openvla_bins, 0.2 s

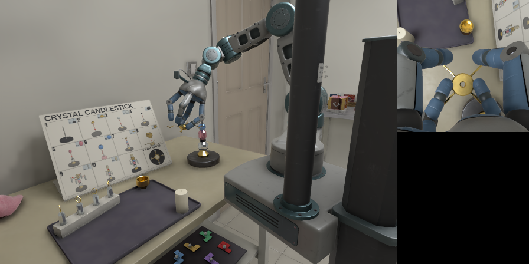R -67 -40 862, -44 90 -8, 7 12 99, 49, tips 0 -33 156, 32 0 155, 0 36 157, -36 0 157. Base. Camera 421, -4 -96 -28

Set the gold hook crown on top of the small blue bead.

141 107 157 125 146 136 54 128 128 128 128 128 128 128 128 128 128 128 128 128 128 128
